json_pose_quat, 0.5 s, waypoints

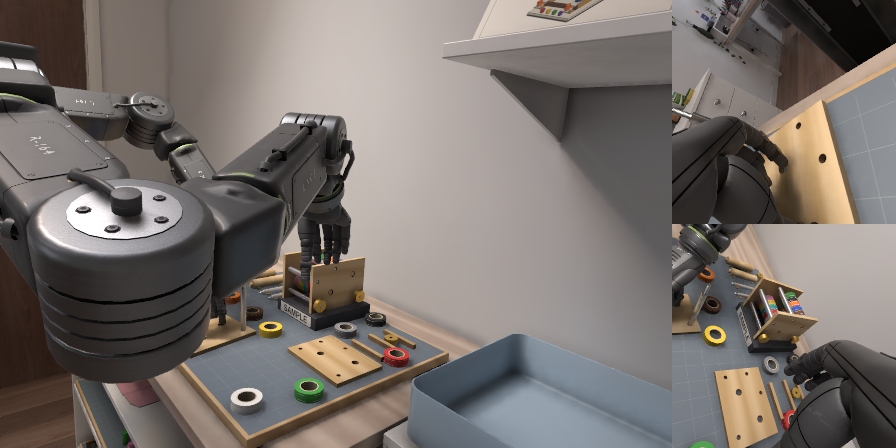R 421 -301 215, 0 0 -100, 80 60 0, 81, tips 13 -10 103, 18 89 104, 3 90 105, -11 90 102, -24 88 86. L 391 -46 37, 7 -19 -98, 88 47 -3, 35, tips 10 -6 105, 14 -71 106, 5 -36 62, -8 -34 56, -18 -33 50. Base. Camera 19 -768 401, 67 71 -20, 73 -68 6
{"right": {"position": [0.421, -0.301, 0.215], "rotation": [0.000, -0.447, -0.894, 0.001], "gripper": 0.081, "thumb": [0.013, -0.010, 0.103], "index": [0.018, 0.089, 0.104], "middle": [0.003, 0.090, 0.105], "ring": [-0.011, 0.090, 0.102], "little": [-0.024, 0.088, 0.086]}, "left": {"position": [0.391, -0.046, 0.037], "rotation": [0.082, 0.510, 0.854, -0.065], "gripper": 0.035, "thumb": [0.010, -0.006, 0.105], "index": [0.014, -0.071, 0.106], "middle": [0.005, -0.036, 0.062], "ring": [-0.008, -0.034, 0.056], "little": [-0.018, -0.033, 0.050]}, "base": [0.000, 0.000, 0.000]}

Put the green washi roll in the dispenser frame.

{"left": {"position": [0.391, -0.047, 0.107], "rotation": [0.083, 0.512, 0.853, -0.064], "gripper": 0.034, "thumb": [0.012, -0.007, 0.104], "index": [0.013, -0.071, 0.106], "middle": [0.005, -0.037, 0.062]}}
